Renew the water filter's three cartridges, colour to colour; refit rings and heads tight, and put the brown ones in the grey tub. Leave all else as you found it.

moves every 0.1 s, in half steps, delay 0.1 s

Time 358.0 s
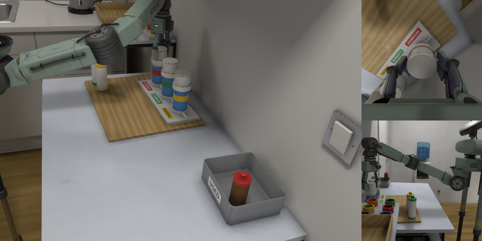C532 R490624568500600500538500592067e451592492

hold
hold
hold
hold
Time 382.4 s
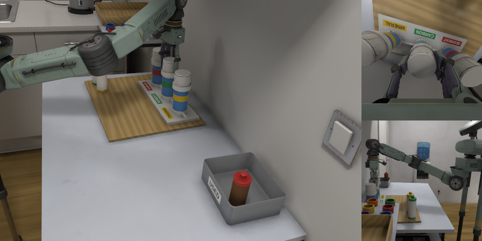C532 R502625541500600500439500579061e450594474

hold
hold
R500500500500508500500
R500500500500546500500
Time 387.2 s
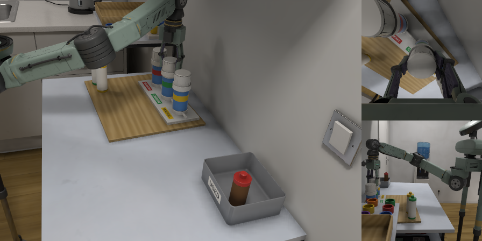C532 R502624541500600500600500493056e448589473

R499498498499394498500
R499500498499394498500
R500500500500392500500
R500500500500392500500
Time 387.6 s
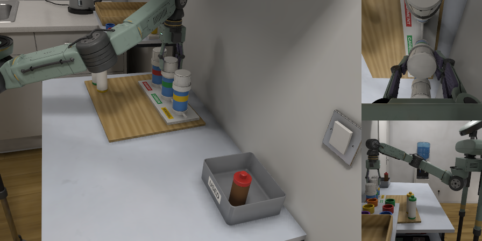C532 R502624541500600500581500559056e449592473

R500500500500392500500e500502500
R500500500500394500500e497492499
R500500500500394500500
R500500500500390500500
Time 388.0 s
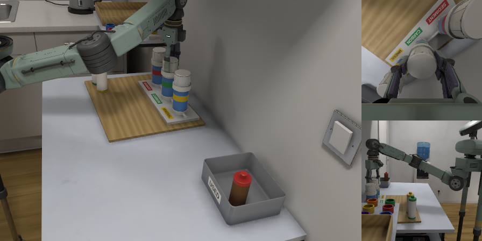C532 R502624541500600500513500599056e449592473

R500500500500390500500
R500500500500400500500
R500500500500436500500
hold
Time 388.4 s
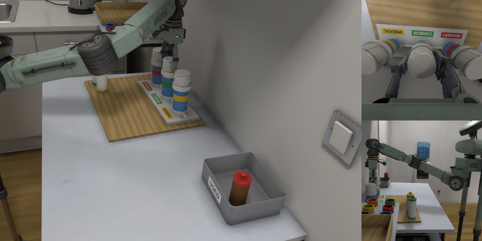C532 R502624541500600500440500580056e450594474

hold
R500500500500500500500
hold
R500500500500500500512
hold
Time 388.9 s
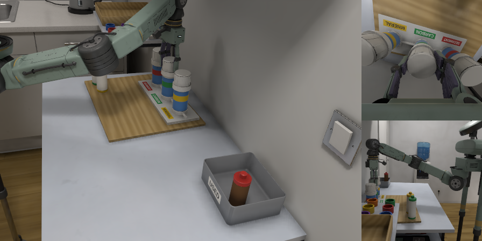C532 R502624541500600500439500579056e450594474

hold
hold
R500500500500508500500
R500500500500544500500
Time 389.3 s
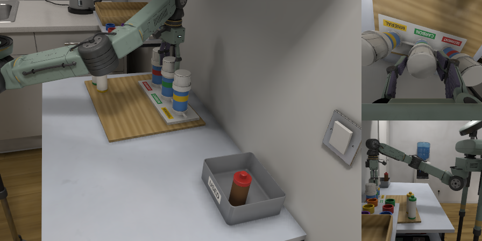C532 R502624541500600500441500581068e450594474

R500500500500584500500
R500500500500604500500
R500498500500610500500
R500498500500608500500
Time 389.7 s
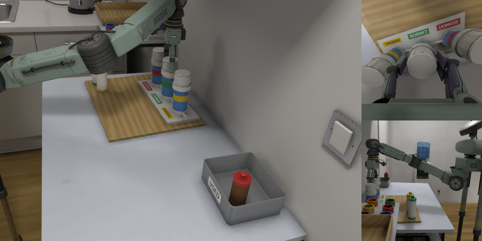C532 R502624541500600500508500600068e449592474

R499500498500606500500
R500500500500606500500
R500500500500606500500
R500500500500606500500
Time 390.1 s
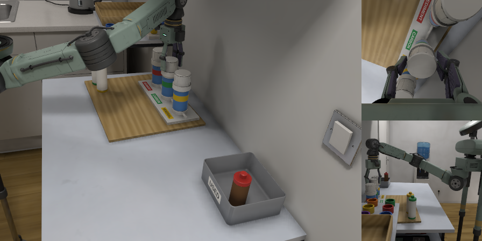C532 R502624541500600499577500564068e448589474

R500500500502608499500
R500500500502606499500
R500500500500608500500
R500500500500608500500
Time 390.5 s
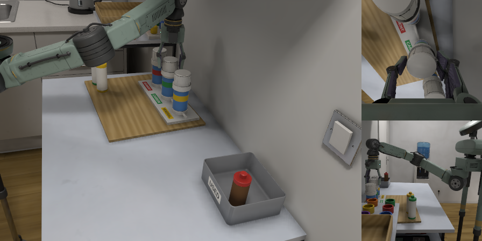C532 R502624541500600500599500488068e447586473

R500500500500606500500
R499500498500608500500
R500500500500606500500
R500500500500608500500
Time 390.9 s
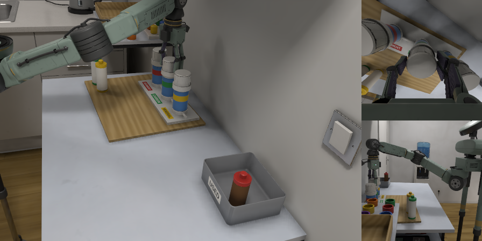C532 R502624541500600500560500420068e445583473

R500500500500608500500e493490499
R500500500500606500500e497498499
R500500500500608500500
R500500500500608500500e502506499
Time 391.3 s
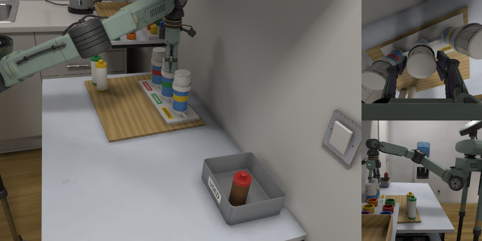C532 R502624541500600500484500401068e444581474

R500498500500602500500
R500500500500564500500
hold
R500502500500502500500
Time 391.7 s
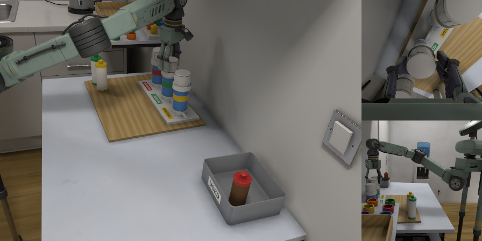C532 R501624541500600500439500420068e444581474

hold
hold
hold
R500498500500500500480
hold
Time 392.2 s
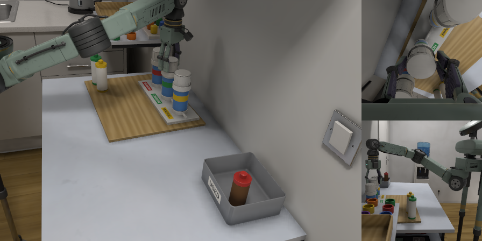C532 R502624541500600500439500420068e445581474

hold
hold
hold
hold
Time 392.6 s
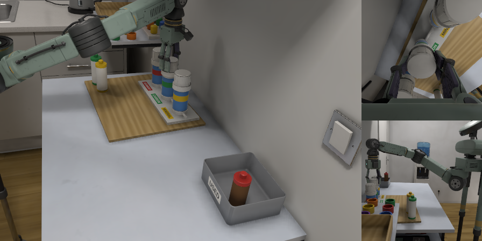C532 R502624541500600500439500420057e444581474

hold
hold
R498502501500476500500
R498502501500432500500
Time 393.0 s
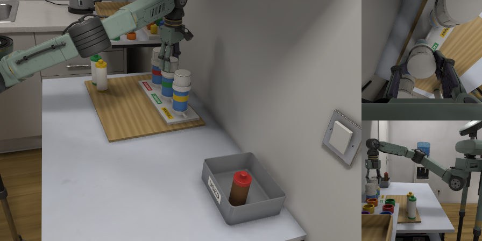C532 R502624541500600500445500417056e445581474

R498500501500402500500
R498500501500394500500
R498500501500390500500
R499500498500392500500
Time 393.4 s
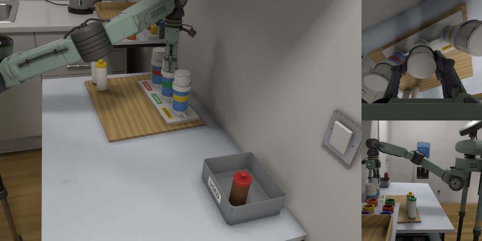C532 R502624541500600500518500402056e446585473

R499500498500392500500
R499500498500392500500
R497500499500390500500
R497500499500392500500
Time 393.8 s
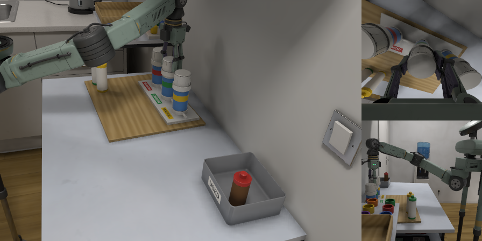C532 R502624541500600500588500453056e448588473

R499500498500392500500
R499500498500392500500
R499500498500392500500
R499500498500390500500
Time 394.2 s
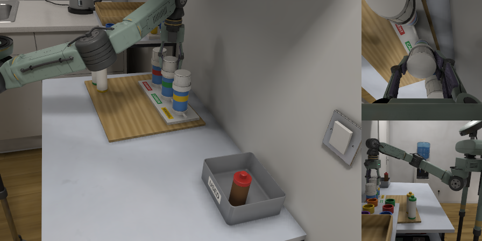C532 R502624541500600500598500522056e449591474

R499500498500390500500
R499500498500390500500
R499500498500392500500e499498498
R499500498500392500500
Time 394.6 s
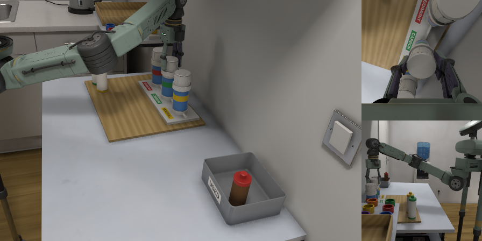C532 R502624541500600500551500586056e449592474

R499500498500392500500
R500500500500392500500
R500500500500392500500
R500500500500390500500
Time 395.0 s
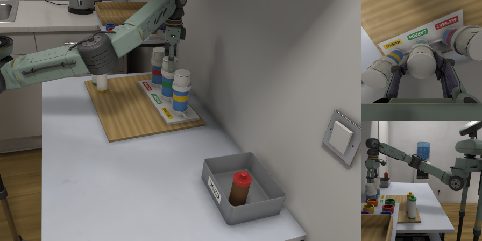C532 R501623541500600500473500596056e450593474

R500502500500416500500
R500502500500460500500
R500502500500490500500
hold
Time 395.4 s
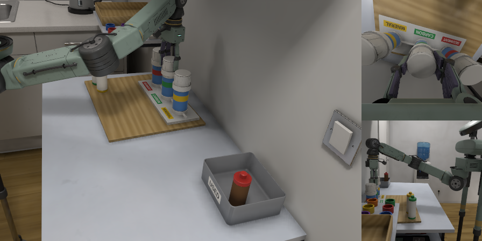C532 R501623541500600500439500579056e450594474

hold
R500502500500500500512
hold
hold
hold
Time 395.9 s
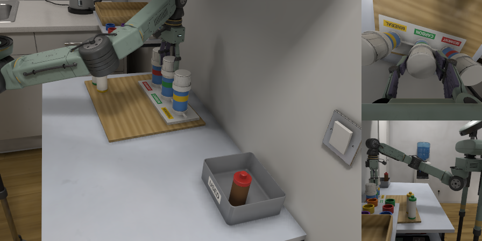C532 R501624541500600500439500579068e450594474

hold
hold
R500500500500524500500
R500500500500566500500
R500498500500598500500
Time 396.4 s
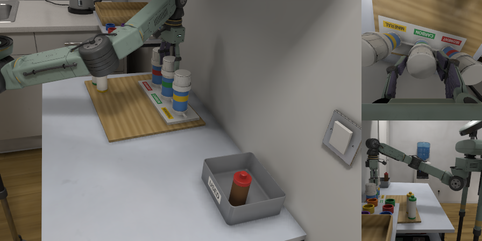C532 R502624541500600500450500587068e450594474

R500498500500606500500
R500500500500608500500
R500500500500608500500
R500500500500606500500
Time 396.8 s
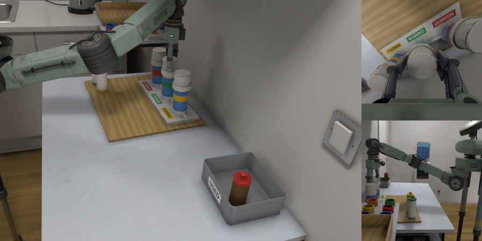C532 R502624541500600500527500596068e449592474

R500500500500608500500
R500500500500606500500
R500500500500606500500
R500500500500606500500
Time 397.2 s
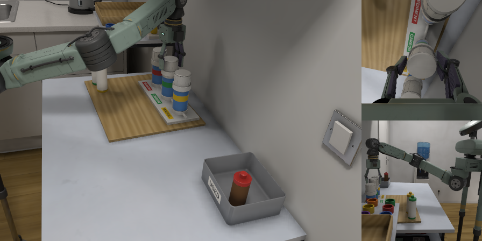C532 R502624541500600500593500537068e448589474

R500500500500606500500
R500500500499606498500
R500500500500608500500e490478498
R500500500500606500500
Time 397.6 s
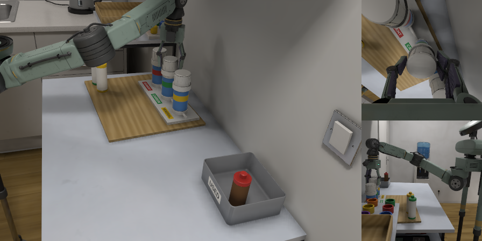C532 R501624541500600500595500469068e447585473

R500498500502610499500
R500500500500606500500
R502500499500608500500
R500500500500606500500e496492500
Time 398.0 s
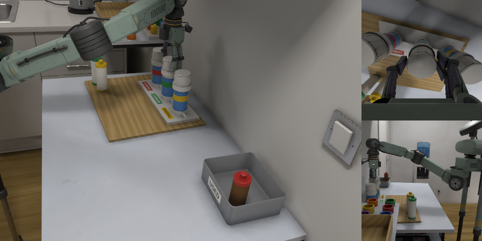C532 R502624541500600500533500406068e445581474

R499500498500608500500e499502498
R500500500500608500500
R500500500500608500500e498496501
R498498501500582500500e504506498
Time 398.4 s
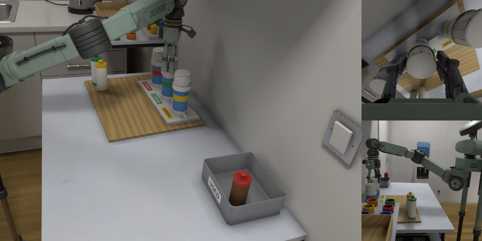C532 R502624541500600500463500407068e445581474

R500500500500538500500
R500502500500510500500
R500500500
hold
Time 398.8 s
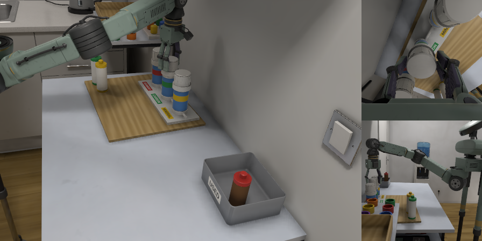C532 R501624541500600500439500421068e445582473

R500500500500500500480
R500500500
hold
hold
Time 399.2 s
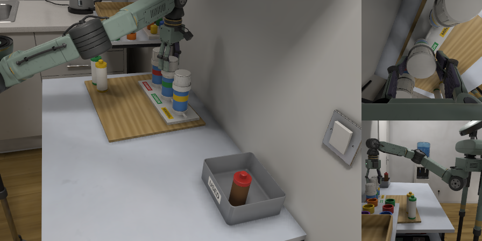C532 R502624541500600500439500421059e445582474

hold
hold
R499500498500476500500
R499500498500432500500
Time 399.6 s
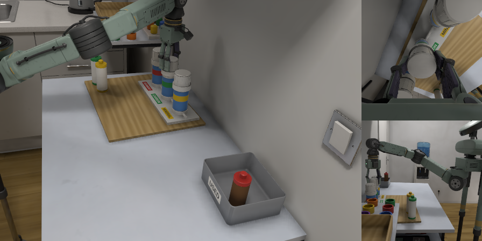C532 R502624541500600500441500419056e445582473

R499500498500402500500
R499500498500394500500
R499500498500394500500
R499500498500390500500
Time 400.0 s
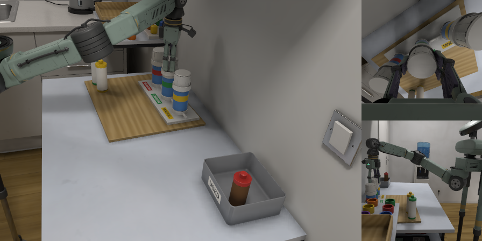C532 R502623541500600500518500402056e447585473

R499500498500392500500
R499500498500392500500
R499500498500392500500
R499500498500392500500
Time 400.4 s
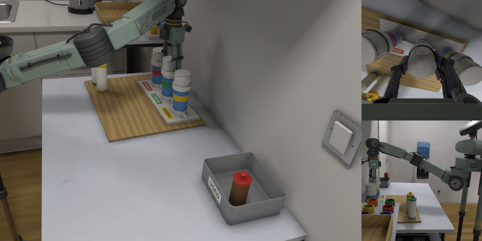C532 R501623541500600500583500445056e448588473

R501500497500390500500
R502500499500392500500
R502500499500394500500
R500500500500394500500
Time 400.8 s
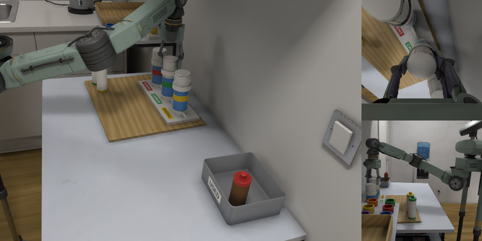C532 R502623541500600500599500512056e449591474

R502500499500390500500
R502500499500392500500e500500500
R502500499500392500500e497492497
R500500500500394500500
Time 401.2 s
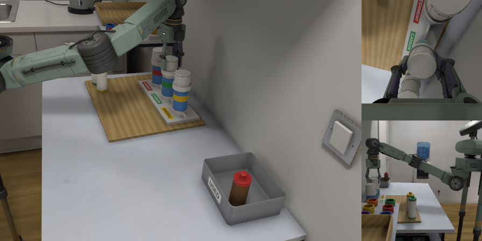C532 R502623541500600500551500586056e449591474

R500500500500392500500
R500498500500394500500
R500496500500392500500
R500496500500390500500
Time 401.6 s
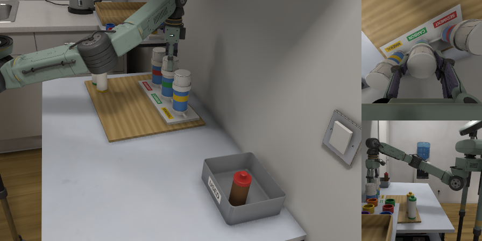C532 R502623541500600500472500596056e450593474

R500494500500418500500
R500496500500460500500
hold
hold
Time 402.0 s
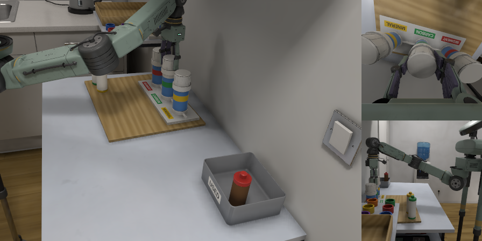C532 R502622541500600500439500579056e450594474

hold
R500474500
R500452500
R497442499500502500500
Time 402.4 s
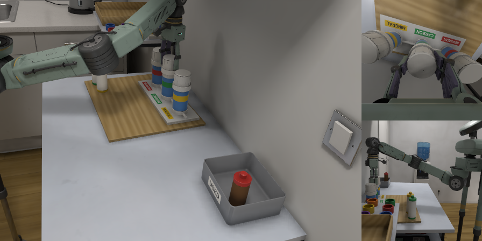C532 R502619541500600500439500579056e449591476

R491446495500506500500
R476458484500512500500
R455474471500518500500
R434498463500526500500
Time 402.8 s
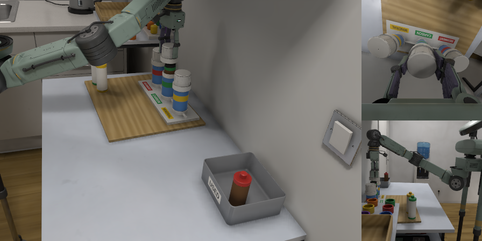C532 R498609539500600500444500583056e447586473

R421518458500532500500e474496409
R423544457501534502500e467494408
R428566459502534504500e469508413
R445584463502534504500
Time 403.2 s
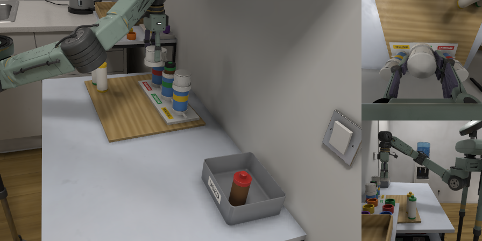C532 R480617529502600500467500595056e441586453

R463596466500536504500
R481600467499534503500
R493600468501534502500
R502598473500532500500
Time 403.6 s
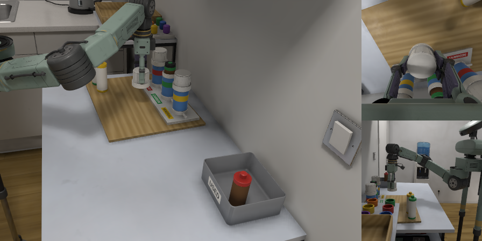C532 R475636523500600499490501599056e438595441

R507586480500528500500
R504562489500518500500
R500540496
R500520500
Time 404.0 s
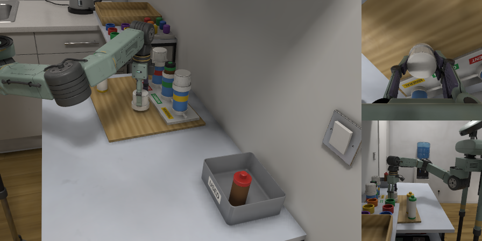C532 R476653519500600500507500600056e438601438

hold
hold
R500502500500500500520
hold
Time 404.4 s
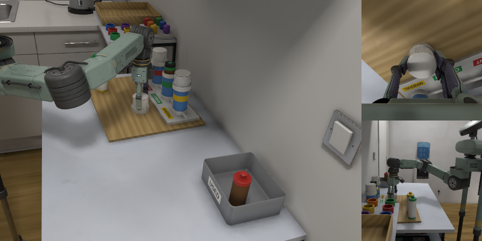C532 R476654519500600500507500600056e438602438

hold
hold
hold
hold
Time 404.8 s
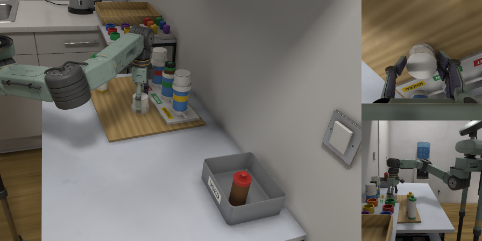C532 R476654519500600500507500600076e438602438

R501488502
R500466500
R501440502500502500500
R502416504500504500500
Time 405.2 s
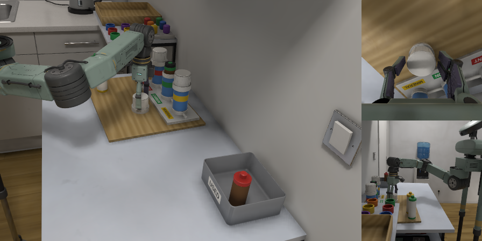C532 R476649519500600500508500600076e437598438

R504402509500508500500
R509400511500510500500
R521406519500512500500
R536412528500512500500
